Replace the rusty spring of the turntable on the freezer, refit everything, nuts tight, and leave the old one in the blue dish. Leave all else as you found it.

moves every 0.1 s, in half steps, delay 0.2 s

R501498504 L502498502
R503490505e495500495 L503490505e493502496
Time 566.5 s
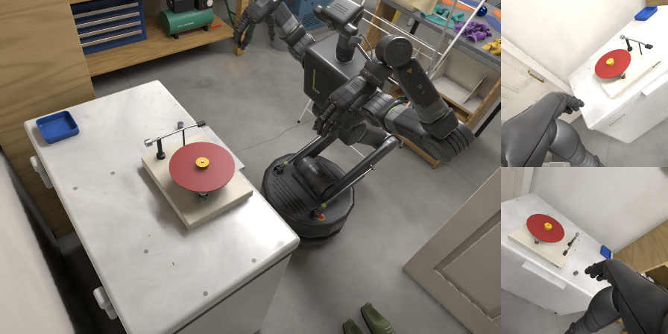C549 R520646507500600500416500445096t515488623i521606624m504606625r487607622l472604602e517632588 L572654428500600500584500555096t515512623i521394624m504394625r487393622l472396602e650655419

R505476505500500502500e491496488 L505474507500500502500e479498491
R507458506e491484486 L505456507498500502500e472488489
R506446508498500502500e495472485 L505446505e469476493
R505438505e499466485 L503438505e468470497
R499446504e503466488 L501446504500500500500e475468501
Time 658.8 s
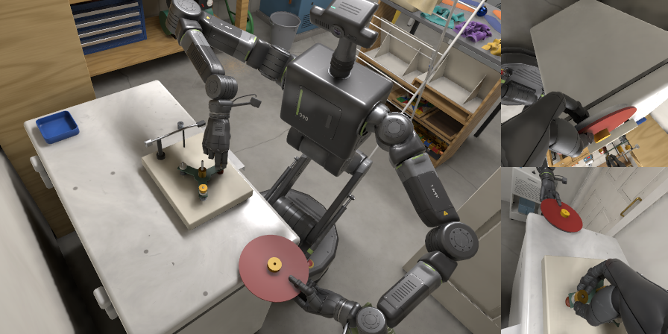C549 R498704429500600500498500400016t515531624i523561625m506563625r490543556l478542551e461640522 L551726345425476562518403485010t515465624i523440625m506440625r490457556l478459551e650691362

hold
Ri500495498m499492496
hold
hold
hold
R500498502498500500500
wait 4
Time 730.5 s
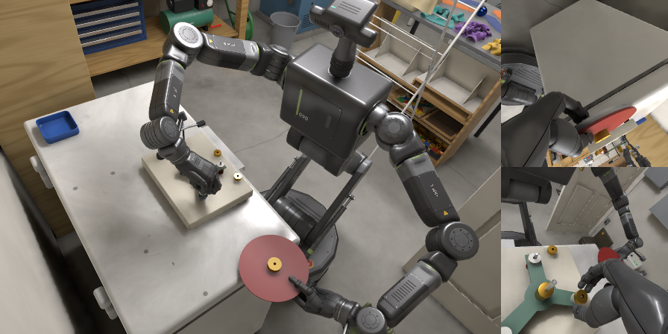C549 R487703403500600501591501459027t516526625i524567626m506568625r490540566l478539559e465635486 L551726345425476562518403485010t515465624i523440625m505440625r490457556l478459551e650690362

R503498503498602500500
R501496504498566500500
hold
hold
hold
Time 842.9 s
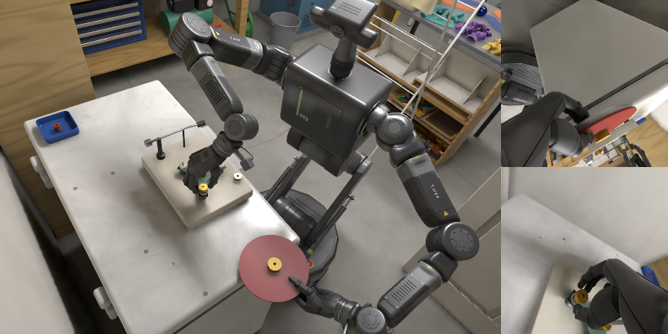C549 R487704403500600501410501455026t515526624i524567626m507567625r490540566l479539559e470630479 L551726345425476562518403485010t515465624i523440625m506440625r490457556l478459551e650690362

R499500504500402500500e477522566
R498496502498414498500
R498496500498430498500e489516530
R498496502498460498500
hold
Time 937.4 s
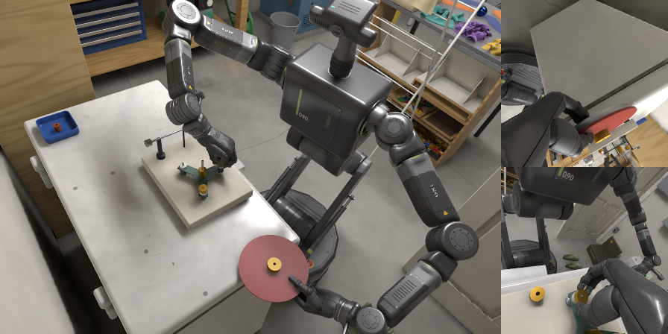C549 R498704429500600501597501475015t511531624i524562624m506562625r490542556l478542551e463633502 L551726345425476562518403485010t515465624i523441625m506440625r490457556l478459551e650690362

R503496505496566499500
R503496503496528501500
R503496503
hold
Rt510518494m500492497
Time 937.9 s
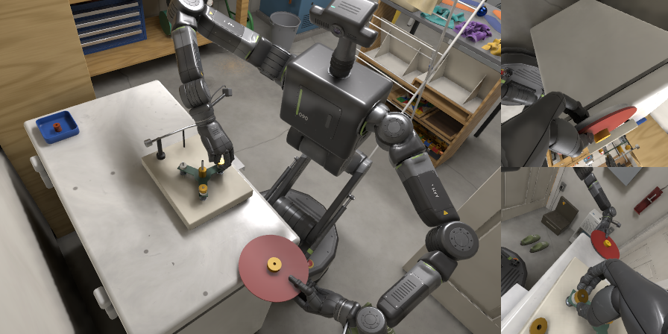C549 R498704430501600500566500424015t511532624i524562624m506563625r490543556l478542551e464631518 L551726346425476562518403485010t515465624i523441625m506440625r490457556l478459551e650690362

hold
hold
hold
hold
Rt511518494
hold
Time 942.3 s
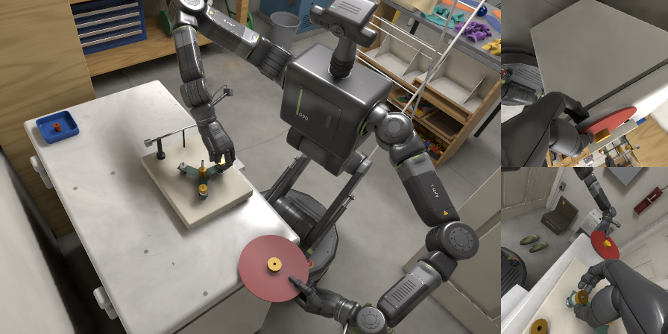C549 R498704430500600500566500425026t514526624i524568625m506567625r490542557l478541551e464631518 L551726345425476562518403485010t515465624i523441625m506440625r490457556l478459551e650690362

R500494502
R502482502l500500503e497508505
R501470504500496500500r500500502e494516509
R498468508500482500500r500500502l500500502e493518505
R497474514500464500500r500500502e493516496
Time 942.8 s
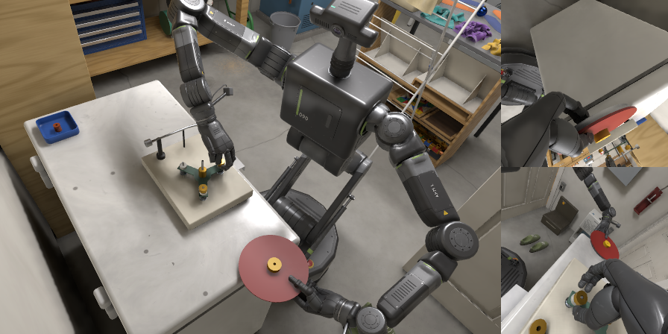C549 R499702430500600500566500425030t515524624i524569625m506569625r490541563l478539558e463632519 L551726345425476562518403485010t515465624i523440625m506440625r490457556l478459551e650690362

R495480521500440500500
R495486530500418500500
R494494536500406500500
R493498537500400500500
R493498539500400498500
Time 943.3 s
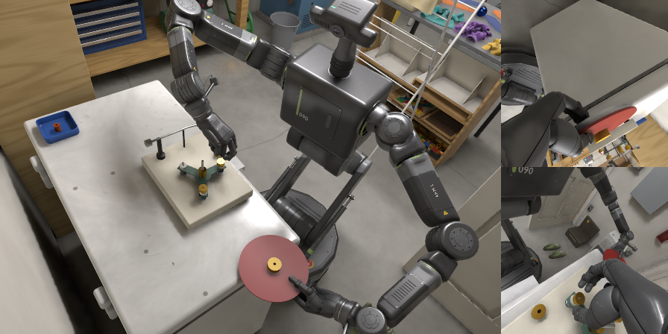C549 R497697434500600500594500465030t515524624i524569625m506569625r490541566l478539559e461638513 L551726345425476562518403485010t515465624i523441625m506440625r490457556l478459551e650690362

R495498538500402498500e500502445
R495502540500412500500e504494454
R494506536500428502500e503498470
R495518532500454500500
R495530523500476500500
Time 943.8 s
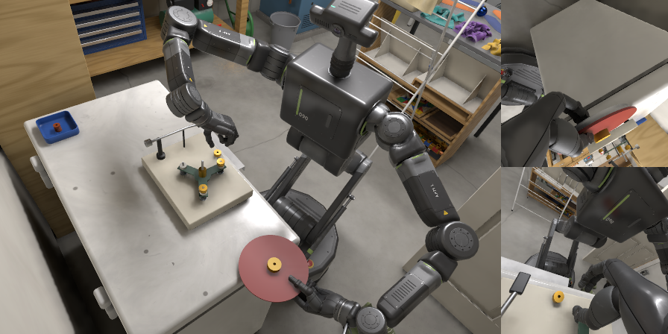C549 R496697442501600500591500540030t515524624i524569625m506569625r490541566l478539559e460639503 L551726345425476562518403485010t515465624i523440625m506440625r490457556l478459551e650690362

R497536514
R501532506
R502518502
hold
R500500502500500500500
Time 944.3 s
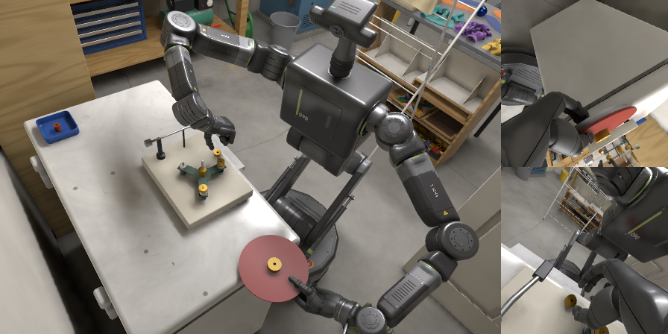C549 R495705447500600500580500560030t515524624i524569625m506569625r490541566l478539559e459643502 L551726345425476562518403485010t515465624i523441625m506440625r490457556l478459551e650690362

R499498504
hold
hold
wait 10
R500518502
R499538504
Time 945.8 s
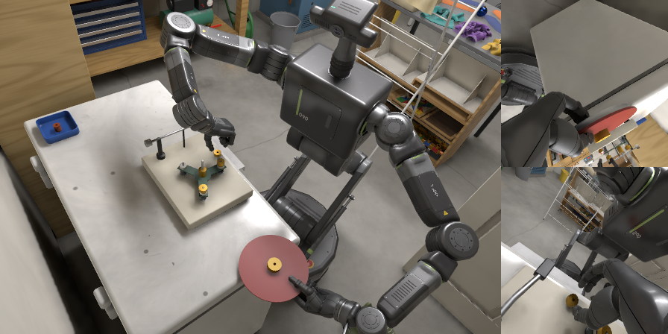C549 R495705447500600500580500560030t515524624i524569625m506569625r490541566l478539559e459643502 L551726345425476562518403485010t515465624i523441625m506440625r490457556l478459551e650690362

R499542504500500502500
R499530504
R502516502
hold
hold
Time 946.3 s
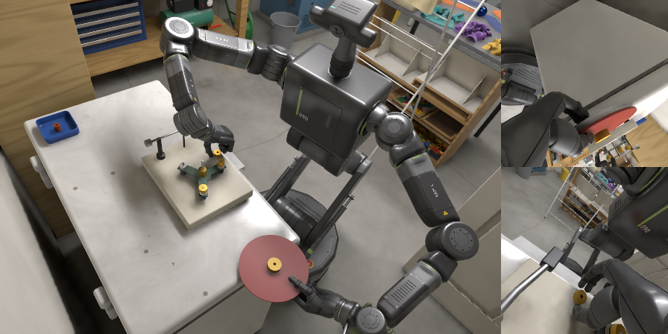C549 R495713447500600500580500560030t515524624i524569625m506569625r490541566l478539559e459646500 L551726345425476562518403485010t515465624i523441625m506440625r490457556l478459551e650690362

R499498504
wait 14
Rt500502500m500499500
Rt500505500i500497500m500495500
Rt500505500
Rt500505500i500497500m500495500
Rt500504500i500497500m500495500 Lm499525486
Rt500499500i500497500m500498500
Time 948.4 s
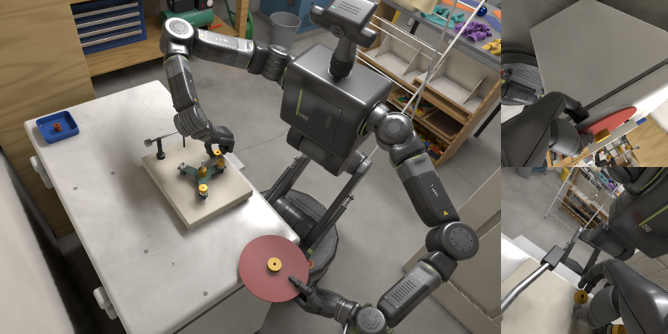C549 R495713447500600500580500560022t515528624i524566625m506565625r490541566l478539559e458647500 L551726345425476562518403485010t515465624i523441625m506440625r490457556l478459551e650690362

Rt500499500i500496501m500501500
hold
Ri500495500m500501500
hold
Rt500506499m500497499
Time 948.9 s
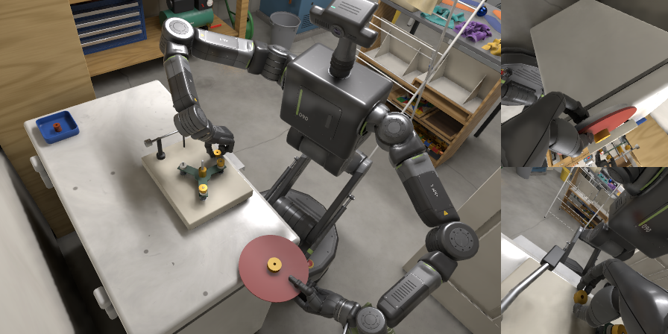C549 R495713447500600500580500560021t515527625i524562626m506564626r490541566l478539559e459647500 L551726345425476562518403485010t515465624i523440625m506440625r490457556l478459551e650690362

Rt501508498r500500497l501500498
Ri499498499
R501482504t501507498i499496498m500497499r500500497l501500497
R501462504500498500500t501508498i499495498m500496499r500500497
R500448502500492500500t501509498i499494498l500500498e506474501
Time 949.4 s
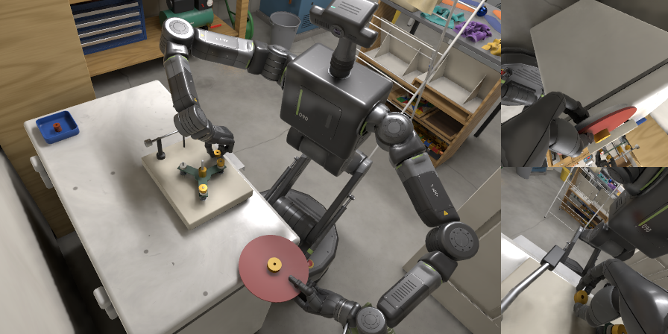C549 R495713447500600500580500560018t515529624i524561626m506563625r490541563l479539558e459647500 L551726345425476562518403485010t515465624i523440625m506440625r490457556l478459551e650690362

R500446502500484500500i499495499r500500497l500500498e510468492
R502450502500460500500l500501498
R500456502500432500500r500501497l501501498
R495456497500408500500e519472445 Lm499524486
R489464493500398500500t501510498i499494498m499495498r500501498l500501498e536440443
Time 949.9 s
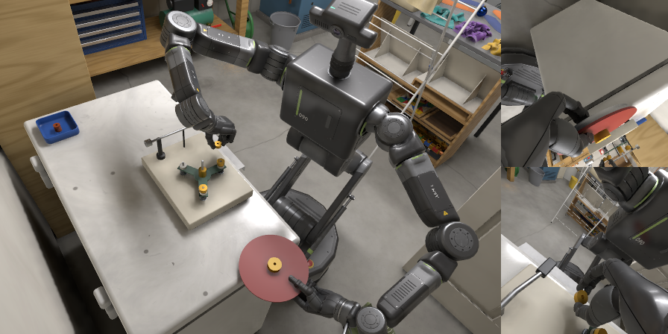C549 R495701447500600500566500575017t515529624i524561626m507563625r490541559l479540554e461640496 L551726346425476562518403485010t515465624i523441625m506440625r490457556l478459551e650691362

R483474486500394500500t501511498e553410448
R475484482500392500500t501512497i499493498m500494498r500501498e558410460
R470492479500392500500l500501499e545438475
R468498478500390500500r499501499e533456491
R467498476500390500500e519468508
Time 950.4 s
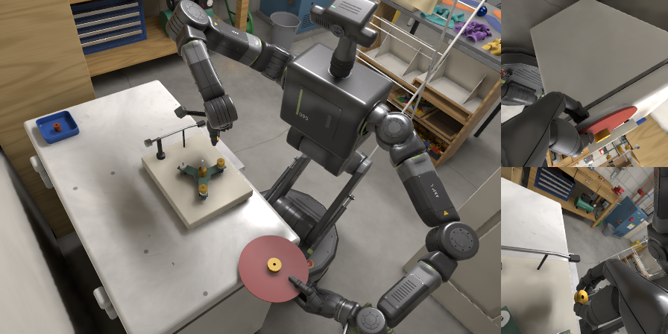C549 R491694444500600500489500599017t515530625i524560626m506562625r490542557l478541552e470624487 L551726345425476562518403485010t515465624i524441625m506440625r490457556l478459551e650690362

R468498476500392500500e500486527
R468498476500390500500e484502544
R468498476498388500500e476514562
R468498476498390500500e464532576
R470500477498392500500
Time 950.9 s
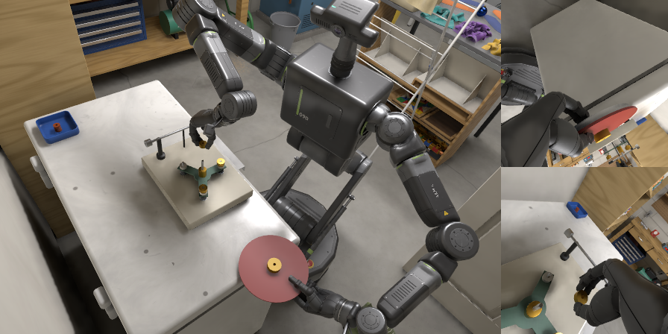C549 R483694437500600501411500546017t515530625i524560626m507562625r490543556l478542551e473618491 L551726345425476562518403485010t515465624i524441625m506440625r490457556l478459551e650690362

R470498479498390500500
R471498481498390500500
R475498484498392500500e479558600
R481498485498398500500e487554585
R484498488497404497500e493548568
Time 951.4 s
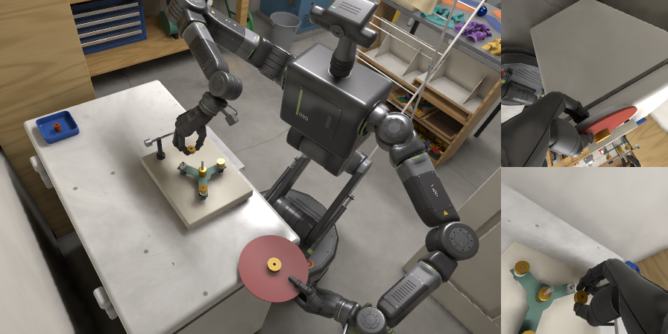C549 R474694430500600501418501443017t515530625i524560626m507562625r490543556l478542551e463632518 L551726345425476562518403485010t515465624i524441625m506440625r490457556l478459551e650690362

R486498491497412497500
R487498493497422497500
R491496496496440499500
R493496496498460500500
R498498500498480500500
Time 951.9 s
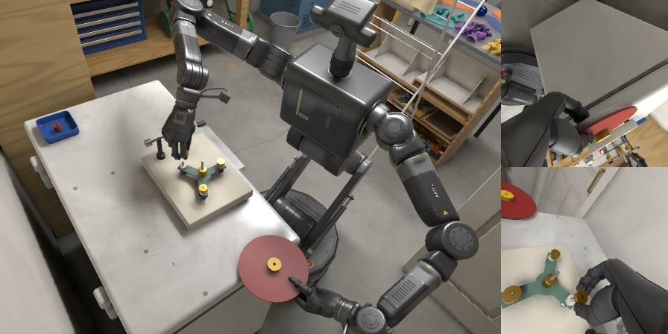C549 R471694427500600501477501403017t515530624i524560626m507562625r490543556l478542551e462640528 L551726346425476562518403485010t515465624i524441625m506440625r490457556l478459551e650690362

Rt502509498i499495498m499495498
Rt502508498m499496498
hold
hold
hold
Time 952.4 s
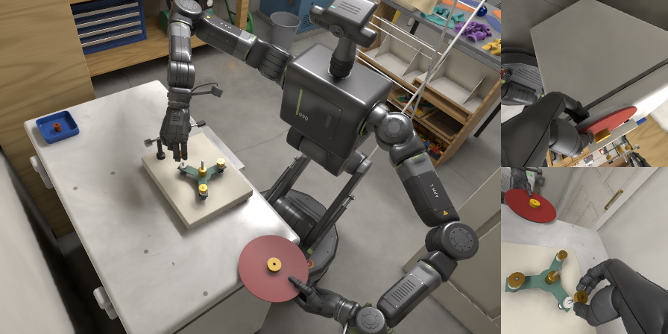C549 R470694426500600500495500400017t516530625i524561626m506562625r490543556l478542551e461643528 L551726346425476562518403485010t515465624i524441625m506440625r490457556l478459551e650690362

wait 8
Rt500509498
hold
hold
hold
hold
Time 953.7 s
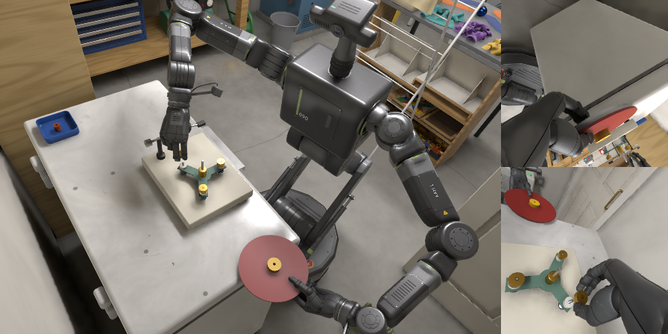C549 R470694426500600500495500400017t515529625i524560625m506562625r490543556l478542551e461643528 L551726346425476562518403485010t515465624i524441625m506440625r490457556l478459551e650690362

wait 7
R500512502502500500500
R500524502
R500528502
R502520502
R502514502
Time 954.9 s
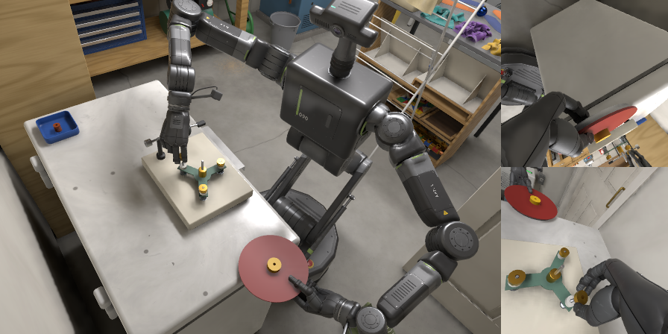C549 R470698426500600501495501400017t515529625i524560625m506562625r490543556l478542551e461644528 L551726345425476562518403485010t515465624i524441625m506440625r490457556l478459551e650690362

R500510502
R500506502
hold
hold
hold
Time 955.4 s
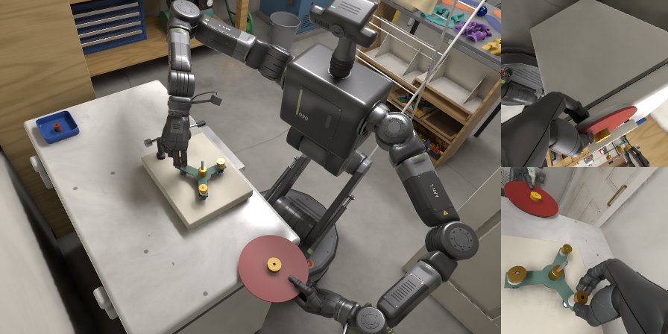C549 R470701426500600501495501400017t515529625i524560625m506562625r490543556l478542551e461645527 L551726345425476562518403485010t515465624i524441625m506440625r490457556l478459551e650690362

hold
hold
R502496502
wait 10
Lm498525485
hold
hold
Rt500510497m501497499
hold
hold
hold
R501506504
R501512504500502500500
